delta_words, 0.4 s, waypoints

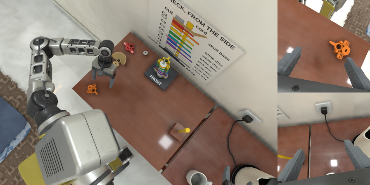R 352 760 -129, 39 73 56, 82 0 -57, 80. L -184 1005 295, -21 86 -47, -91 0 41, 87. Base. Camera 1117, 0 97 23, 100 0 0

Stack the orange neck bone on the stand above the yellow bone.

R right 0 L left 69 down 44 near 24 tipaway 1 cw 18
